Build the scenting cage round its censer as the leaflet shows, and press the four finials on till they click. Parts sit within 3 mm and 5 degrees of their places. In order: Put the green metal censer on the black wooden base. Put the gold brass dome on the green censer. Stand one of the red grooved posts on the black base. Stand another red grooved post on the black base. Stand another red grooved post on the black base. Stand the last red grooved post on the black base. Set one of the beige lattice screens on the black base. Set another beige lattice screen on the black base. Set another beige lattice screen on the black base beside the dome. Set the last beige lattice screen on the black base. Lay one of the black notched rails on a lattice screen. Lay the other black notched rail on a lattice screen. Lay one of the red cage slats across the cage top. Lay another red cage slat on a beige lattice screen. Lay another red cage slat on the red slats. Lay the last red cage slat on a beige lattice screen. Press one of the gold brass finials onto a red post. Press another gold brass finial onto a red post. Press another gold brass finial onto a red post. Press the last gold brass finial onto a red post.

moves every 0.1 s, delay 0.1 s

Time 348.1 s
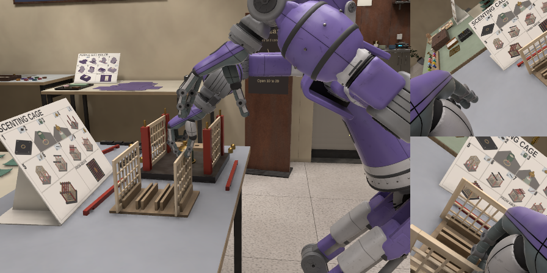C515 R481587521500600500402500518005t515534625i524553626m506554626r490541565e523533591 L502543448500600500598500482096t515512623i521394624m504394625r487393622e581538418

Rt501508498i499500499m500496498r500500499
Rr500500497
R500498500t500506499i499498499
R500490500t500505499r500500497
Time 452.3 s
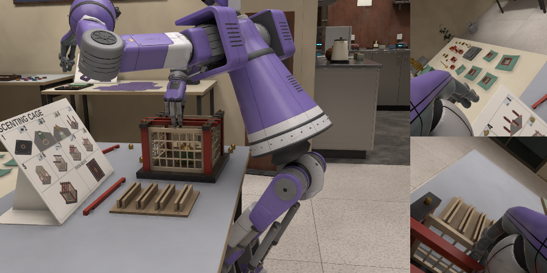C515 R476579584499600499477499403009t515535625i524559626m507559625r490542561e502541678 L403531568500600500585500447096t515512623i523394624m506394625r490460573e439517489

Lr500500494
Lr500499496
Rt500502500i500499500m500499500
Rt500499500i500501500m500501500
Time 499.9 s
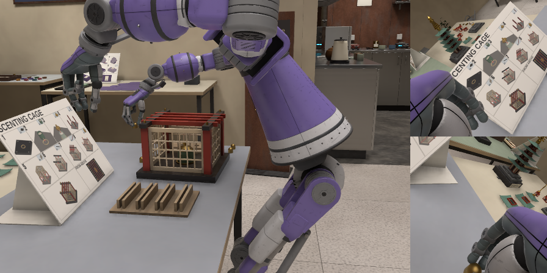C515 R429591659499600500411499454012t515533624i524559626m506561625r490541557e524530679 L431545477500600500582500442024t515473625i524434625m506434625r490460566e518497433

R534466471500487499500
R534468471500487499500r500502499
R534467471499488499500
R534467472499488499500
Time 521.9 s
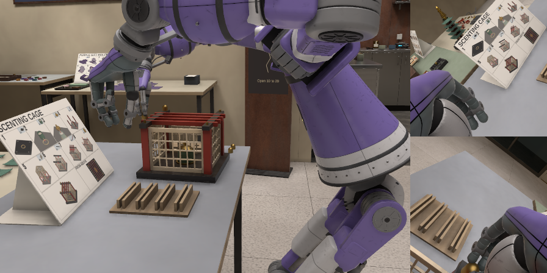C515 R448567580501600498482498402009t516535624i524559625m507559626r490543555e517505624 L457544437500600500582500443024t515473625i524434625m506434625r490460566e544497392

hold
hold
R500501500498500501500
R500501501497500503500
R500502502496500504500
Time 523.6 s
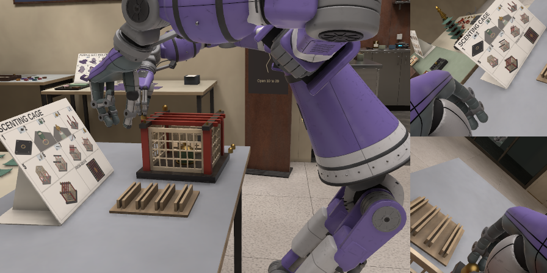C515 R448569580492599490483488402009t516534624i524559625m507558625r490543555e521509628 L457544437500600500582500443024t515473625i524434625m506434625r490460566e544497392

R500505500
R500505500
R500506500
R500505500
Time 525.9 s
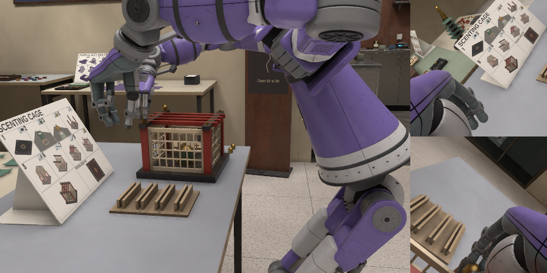C515 R447572581492599489483488402008t516536624i524559625m505558626r490543555e521510628 L457544437500600500582500443024t515473625i524434625m506434625r490460566e544497392

hold
R500499500t501518493i498492497m500490495r500500501
R500497500t501512496i498494498m500493496
R500496500t500507498i499497499m501495497r500499503
Rt500502499i499499499r500499503
Rt500503499r500499503
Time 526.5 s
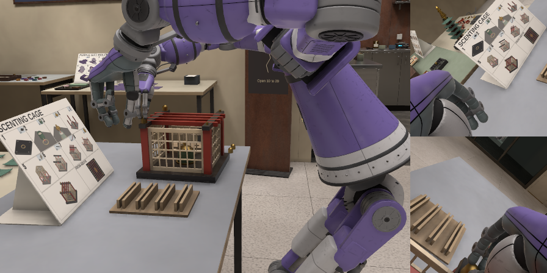C515 R447571581492599490483488402004t516538623i523557624m506556624r490542558e521510628 L457544437500600500582500443024t515473625i524434625m506434625r490460566e544497392

Ri500499500m500498499
Rt500503499r500499502
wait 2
R500499500
hold
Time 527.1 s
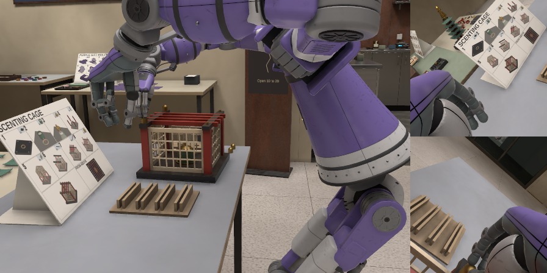C515 R448570581492599490483488402002t516539623i523557624m506554623r490541561e521510628 L457544437500600500582500443024t515473625i524434625m506434625r490460566e544497392

hold
Rt500502500
Rt500503500
Rt500504499i500499500m500499500r500500499
Rt500501499i499500500m500500501r499500500
Rt500494501i500505501m500506502r500500502
Rt499486502i501511501m500513502r500499505
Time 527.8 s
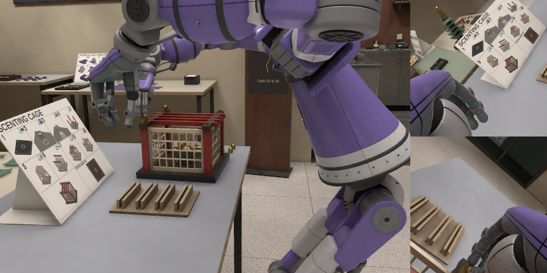C515 R448570581492599490483488402001t516540622i523558625m506555624r490541561e521510628 L457544437500600500582500443024t515473625i524434625m506434625r490460566e544497392

Rt499484502i501511501m500513501r500499505
Rt500487501
Rt500494501r500500501
Rt500499500
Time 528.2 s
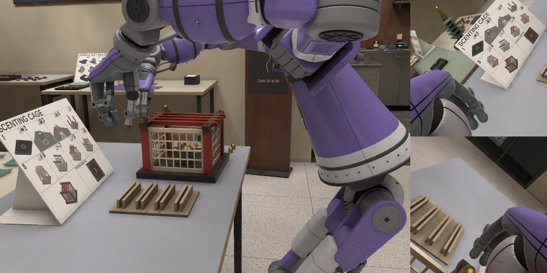C515 R448570581492599490483488402028t515525624i524568626m506568625r490540566e521510628 L457544437500600500582500443024t515473625i524434625m506434625r490460566e544497392

hold
R500500499501500499500
R500501499502500498500
R500502499503500498500
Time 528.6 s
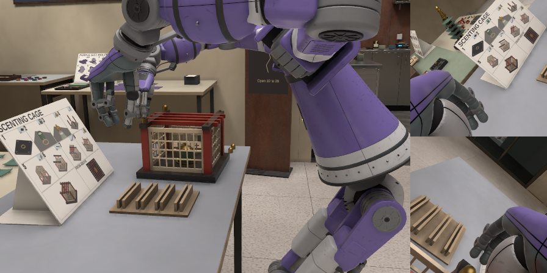C515 R448571580493599491483490402028t515525624i524568626m506568625r490540566e521509627 L457544437500600500582500443024t515473625i524434625m506434625r490460566e544497392

R500503499504500497500e495492495
R500503498504500497500
R500502498504500497500
R500503499504500497500
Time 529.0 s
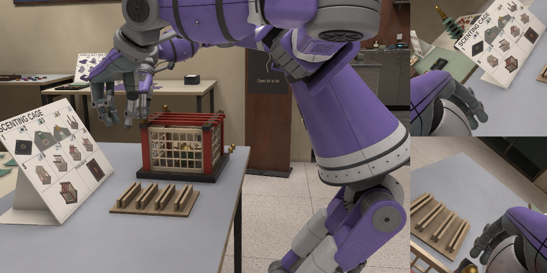C515 R448572580498600497483496402028t515525624i524568626m506568625r490540566e518507626 L457544436500600500582500443024t515473625i524434625m506434625r490460566e544497392

R500502499504500497500
R500502499503500498500
hold
hold
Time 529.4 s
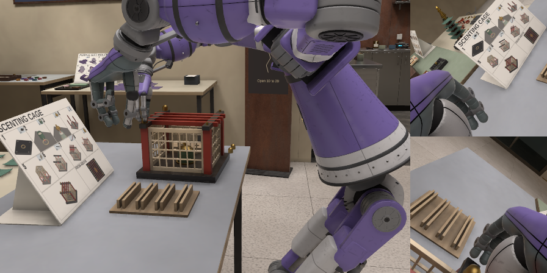C515 R448572580500600500482500402028t515525624i524568626m506568625r490540566e517506624 L457544436500600500582500443024t515473625i524434625m506434625r490460566e544497392

hold
Rt500504500i500494500m500495500
hold
Rt500504500i500494500m500495500
Rt500504500i500494500m500495500
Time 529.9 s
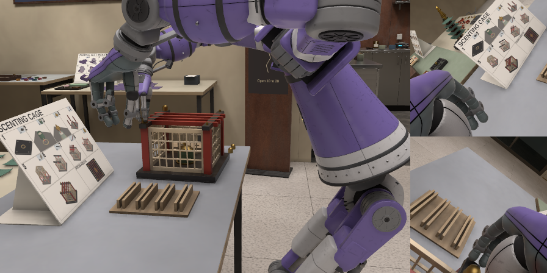C515 R448572580500600500482500402018t515529624i524562626m506563625r490540566e517506624 L457544437500600500582500443024t515473625i524434625m506434625r490460566e544497392

Ri500494500m500495500
Rt500504500i500494500m500495500
Rt500499500i500499500m500494500
Rt500503499i499497499m500499499
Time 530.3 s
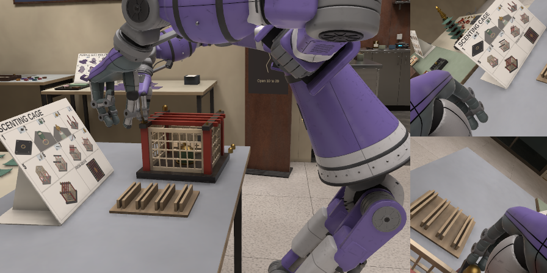C515 R448572580500600500482500402014t515529624i524558626m506558626r490540566e517506624 L457544436500600500582500443024t515473625i524434625m506434625r490460566e544497392

Rt501508498i499496498m500498498r500500499
Rt501511497i499495498m500498498r500500497
Rt501509498
Rm500496499r500500497
Rt500509498r500500497
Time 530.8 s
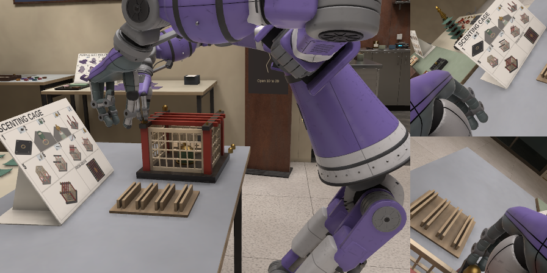C515 R448572580500600500482500402012t515530624i524557626m506558625r490540563e517506624 L457544437500600500582500443024t515473625i524434625m506434625r490460566e544497392

hold
Rr500500497
Rm499496498
Rr500501497
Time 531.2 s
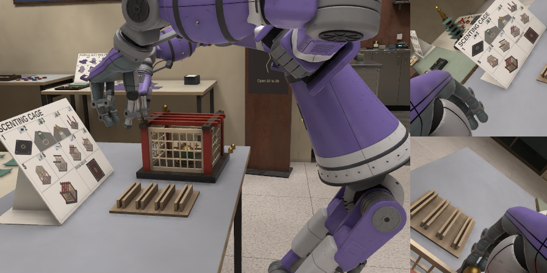C515 R448572580500600500482500402012t515531624i524557626m506558626r490540559e517506624 L457544437500600500582500443024t515473625i524434625m506434625r490460566e544497392

R500501500t501515496i498492498m499494497
R500502500t502520493i498490496m500491495
R500504500t502520493i498489496r500501499
R500506500t503523492i498488495m500490495
R500509501t503525491i497488495m499489495r500501499
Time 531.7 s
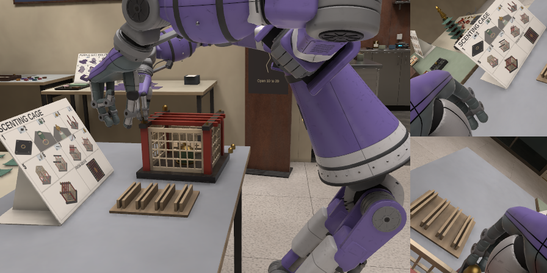C515 R448572580500600500482500402010t515532624i525556625m506558625r490542557e517506624 L457544436500600500582500443024t515473625i524434625m506434625r490460566e544497392

R500511501r500501499
R501512501r500501499
Ri497488495
R500510501
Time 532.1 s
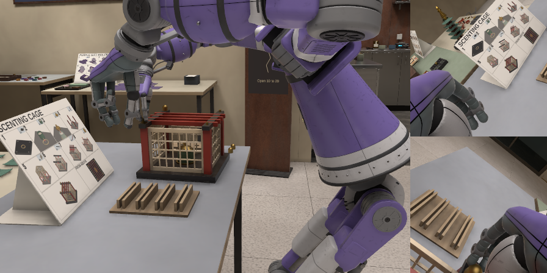C515 R448573580499600500482499402010t515532624i524556625m505557624r490543556e517507624 L458544436500600500582500443024t515473625i524434625m506434625r490460566e544497392

R500506501
R500503501
R500501501
R500500501
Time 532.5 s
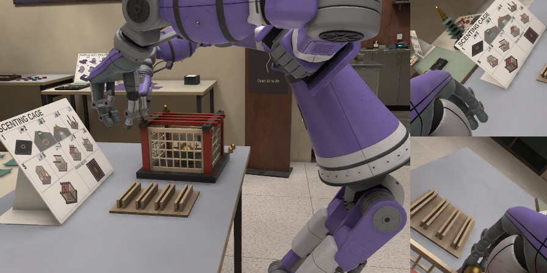C515 R448572580500600500482500402010t515532624i524556625m505558625r490543556e517507624 L457544437500600500582500443024t515473625i524434625m506434625r490460566e544497392

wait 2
R500501500
hold
R500500500
R500498500
R500497500
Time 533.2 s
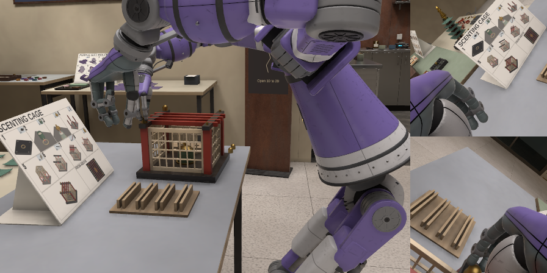C515 R448572580500600500482500402008t515534624i524556625m505558625r490543556e517507624 L457544437500600500582500443024t515473625i524434625m506434625r490460566e544497392

R500497500t503521492
Rt502514495i498491497m500490495r500500501
Rt501508497i499494498m500492496
Rt500502499i499497499m501495497r500499503
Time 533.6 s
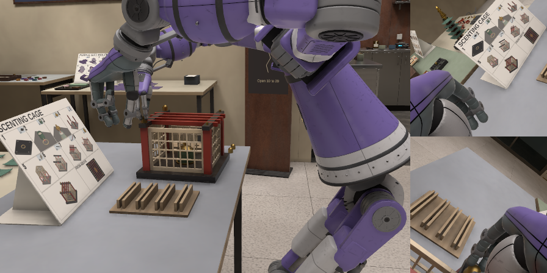C515 R448571580500600500482500402006t515534623i524554625m505557625r490543556e517506624 L457544437500600500582500443024t515473625i524434625m506434625r490460566e544497392

R500501500t500503499r500498504
R500504500t500505499i499498500m500494498
R500505500t500503499i500499500m500497499r500501500
Rt500501500i501500500m500500501r500501497
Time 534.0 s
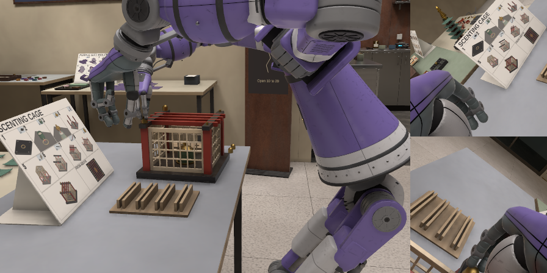C515 R448571580500600500482500402007t515533624i524553625m506557625r490542559e517507624 L457544436500600500582500443024t515473625i524434625m506434625r490460566e544497392

Rt500500499i500502500m500502500
Rt500499500i500503500m500503500r500500499
R500497500t500498500i500503500m500503500
R500485500t500497500i500504500m500504500e502491500
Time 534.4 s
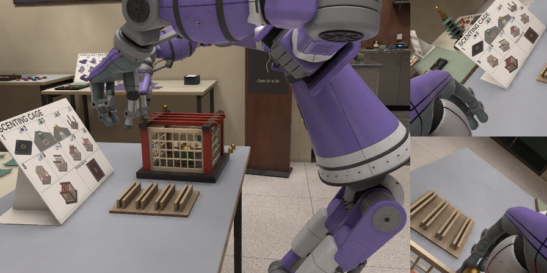C515 R448571580500600500482500402011t515532623i524555624m506559625r490542557e517507624 L457544437500600500582500443024t515473625i524434625m506434625r490460566e544497392

R502473502t500491500i500514500m500510500r500499503e504485501
R507467506500499500500t500492501i500513501m500510500r500499505e509485505
R515470514500497500500t500495501r500499506e516488509
R525480524500495500500r500499505e525494516
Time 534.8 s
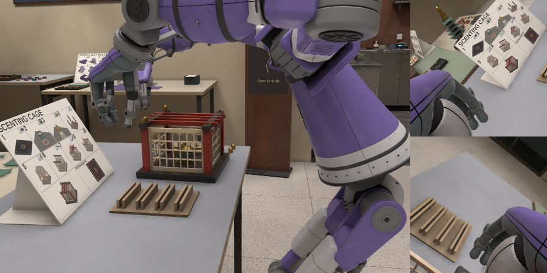C515 R451560582500600500484500401031t515523624i524569625m506570625r490541562e521501626 L457544436500600500582500443024t515473625i524434625m506434625r490460566e544497392

R534489531500493500500i500501500e531501520
R539495536500492499500i500501500r500500502e535505521
R541500537500492499500r500500501e535507519
R542499539500491499500e536506517
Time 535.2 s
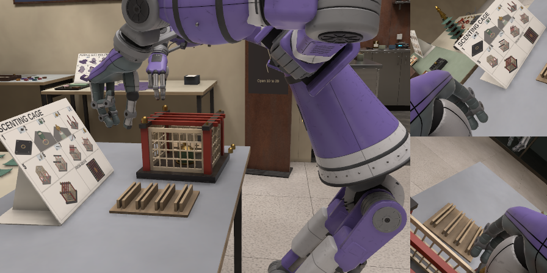C515 R466556596499600500494500400032t515523624i524570625m506570625r490540566e535502634 L457544437500600500582500443024t515473625i524434625m506434625r490460566e544497392

R541501538500491499500
R541501538500491499500
R541500538500491499500
R542500539500491499500
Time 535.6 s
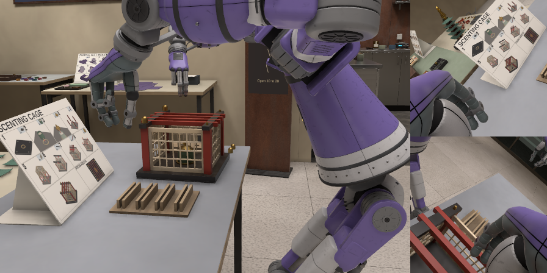C515 R485556612500600499509499400032t515523624i524570625m506570625r490540566e550507639 L457544437500600500582500443024t515473625i524434625m506434625r490460566e544497392

R542501538501491500500
R542501538501491500500
R541501538501492499500
R540502539500492499500
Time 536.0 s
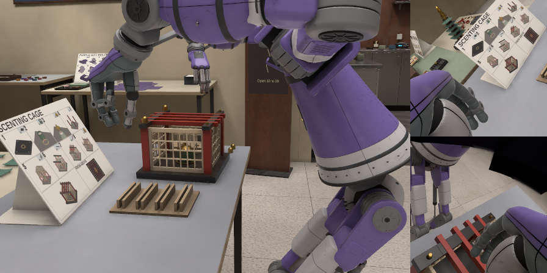C515 R501557626499600500519500402032t515523624i524570625m506570625r490540566e564512641 L457544437500600500582500443024t515473625i524434625m506434625r490460566e544497392

R540507538500491499500
R539515537500491499500
R534526531501493499500
R528538526501494499500
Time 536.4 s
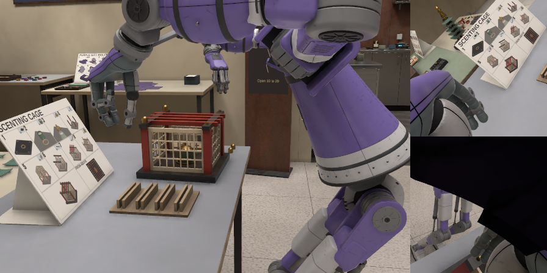C515 R517562639499600499530500405032t515523624i524570625m506570625r490540566e574517641 L457544437500600500582500443024t515473625i524434625m506434625r490460566e544497392

R520548519
R511552511501498499500
R505554505
R502556502501499500500
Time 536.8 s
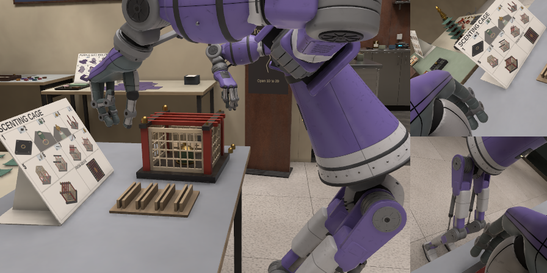C515 R523586645501600500534500406032t515523624i524570625m506570625r490540566e575518640 L457544436500600500582500443024t515473625i524434625m506434625r490460566e544497392

R500554501
R500553500
R500545500
R500533500500500501500
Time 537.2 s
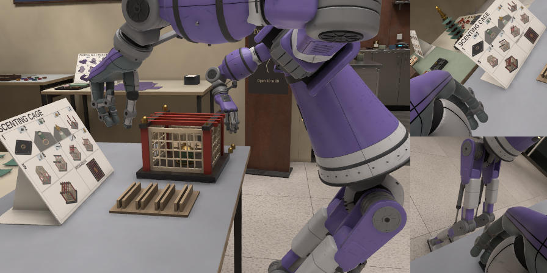C515 R523604645501600500534500406032t515523624i524570625m506570625r490540566e566519641 L457544437500600499582500443024t515473625i524434625m506434625r490460566e544497392

R500520500
hold
hold
hold
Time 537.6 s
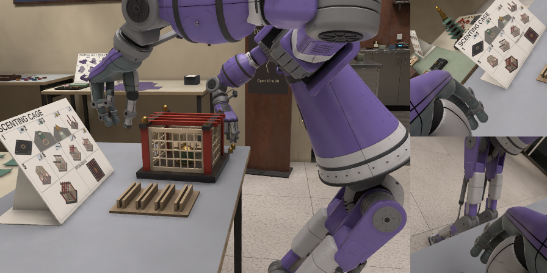C515 R523610645500600500534500406032t515523624i524570625m506570625r490540566e564520641 L457544437500600500582500443024t515473625i524434625m506434625r490460566e544497392

hold
R500510499
R499519499
R499523500
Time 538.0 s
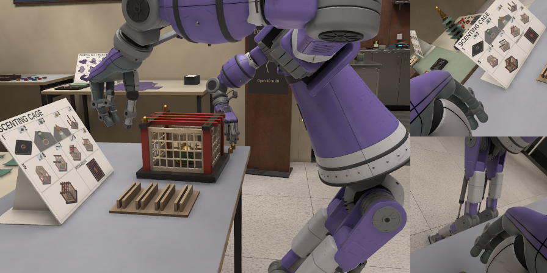C515 R523613645500600500534500406032t515523624i524570625m506570625r490540566e562521641 L457544436500600500582500443024t515473625i524434625m506434625r490460566e544497392

R499521500t500503500i500497500m500498500
R500514499t500505500i500495500m500496500e494508499
R500507499t500505500i500495500m500496500
R500502500t500504500i500495500m500496500
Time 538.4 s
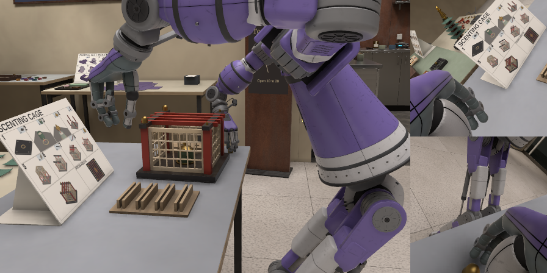C515 R522619644500600500534500406024t515528624i524566625m506567625r490540566e558524641 L457544437500600500582500443024t515473625i524434625m506434625r490460566e544497392

Rt500504500i500495500m500496500
Rt500504500i500495500m500496500
Rt500504500i500495500m500496500
Rt500499500m500496500
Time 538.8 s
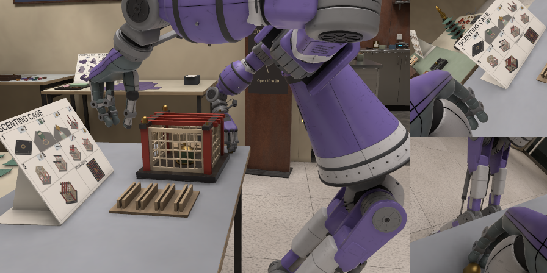C515 R522619644500600500534500406015t515531625i524560626m506561625r490540566e558524641 L457544437500600500582500443024t515473625i524434625m506434625r490460566e544497392

Ri500500499m500496501
Rm500495500
Rt500501500m500495500
R500499500t500505499i499498500m500499499
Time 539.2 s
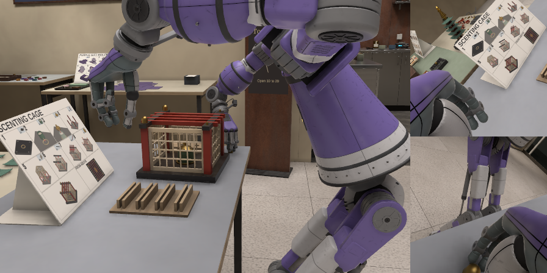C515 R522619644500600500534500406015t515529625i524560625m506557626r490540566e558524641 L457544436500600500582500443024t515473625i524434625m506434625r490460566e544497392

R501490500t500509498i499496500m500498499r500500498
R500479500m500498498r500500497
R500465500t500508498i500496499m500496498r500500497
R500456500t500508498m500495498r500500497
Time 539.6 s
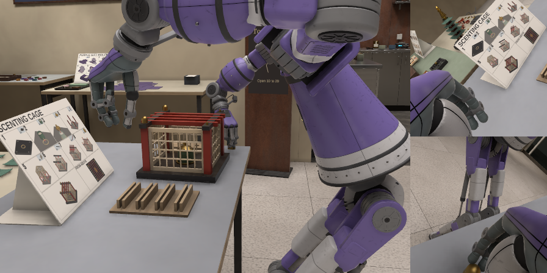C515 R522612644500600500534500406013t515531624i524559626m506559626r490540563e563522641 L457544437500600500582500443024t515473625i524434625m506434625r490460566e544497392

R500449500t501509498m500495498r500500497
R500448500t501510497i499496498r500500497
R500447500t501511497i499495498m500494497r500501497
R500448500t501512496r500501497
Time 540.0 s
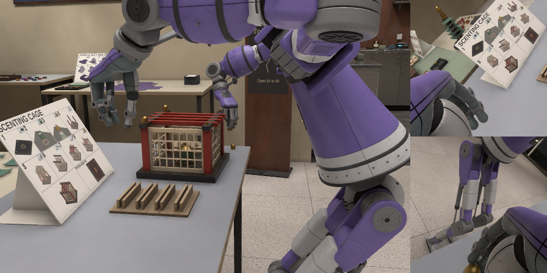C515 R522591644499600500534501406012t515532624i524559625m506558626r490541559e573518641 L457544437500600500582500443024t515473625i524434625m506434625r490460566e544497392

R500448498t501511497
R499450495499501499500r500501498
R496451487499503499500
R493455478500504499500
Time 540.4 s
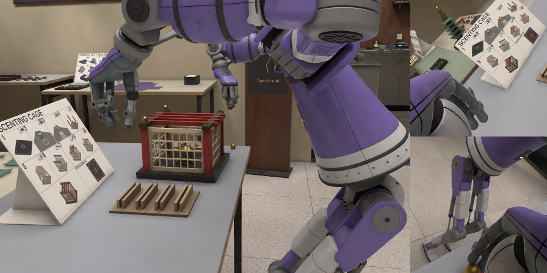C515 R521567641500600500531500405012t516532624i524559625m507558625r490542556e578517640 L457544437500600500582500443024t515473625i524434625m506434625r490460566e544497392

R490463467500506500500
R488471457499508500500
R486482450499510500500
R485491446499511500500
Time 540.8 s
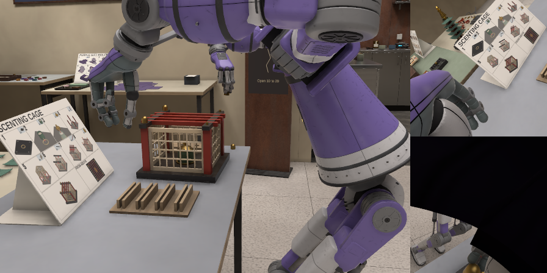C515 R517557626500600501522501402012t516532624i524559625m507558625r490542556e579516640 L457544437500600499582500443024t515473625i524434625m506434625r490460566e544497392

R484497445499511500500
R484499444499511500500
R484501445499510500500
R484501444499511500500
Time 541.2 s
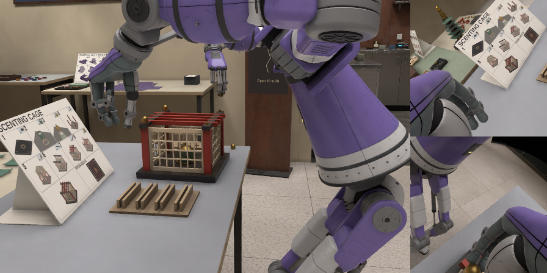C515 R510557604500600501507501400012t516532624i524559625m507558625r490542556e575516640 L457544437500600499582500443024t515473625i524434625m506434625r490460566e544497392

R484500445498511500500
R484500444498511501500
R485502445499510501500e472493500 Le500500500
R485504446499510501500e468491499
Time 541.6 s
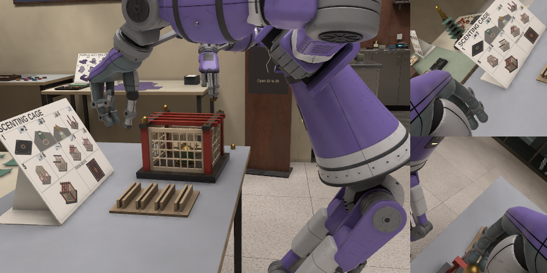C515 R502557579501600501491501400012t516532624i524559625m507558625r490542556e565514641 L457544437500600499582500443024t515473625i524434625m506434625r490460566e544497392

R487513456498509500500e471493498
R491524468497507499500
R495527482497504499500
R497524492497501499500
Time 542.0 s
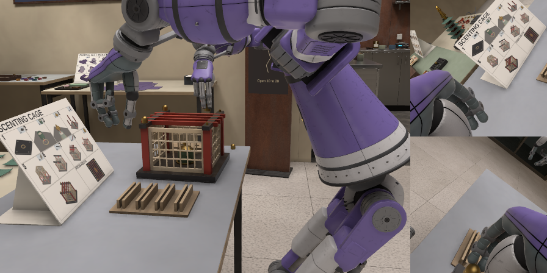C515 R499564568502600499483499402012t516532624i524559625m507558625r490542556e555513641 L457544436500600499582500443024t515473625i524434625m506434625r490460566e544497392

R499515498
Rt501510498m499495498r500501499
R500501500500501500500t501508498i499496499m499496498r500501500
hold
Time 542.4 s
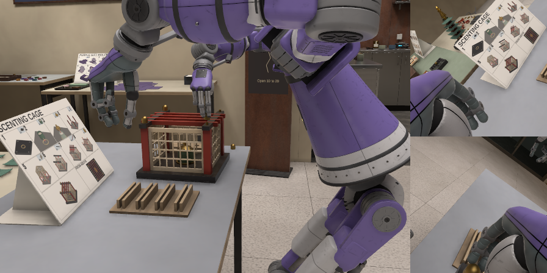C515 R499568568502600497482498402012t516531625i524559625m506558625r490543556e555514641 L457544437500600500582500443024t515473625i524434625m506434625r490460566e544497392

R500501500500500500500
Rt500508498
hold
hold
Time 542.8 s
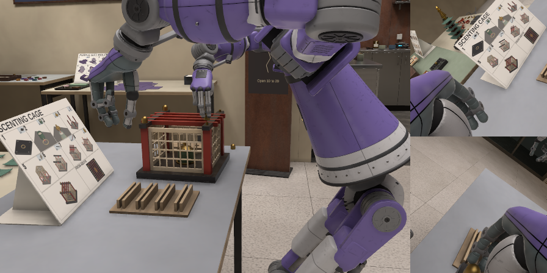C515 R499568568502600497483498402012t516531625i524559625m506558625r490543556e555514641 L457544437500600500582500443024t515473625i524434625m506434625r490460566e544497392

R499500500499500498500
R498500500499500496500
R497501500498500495500
R498501500498500495500
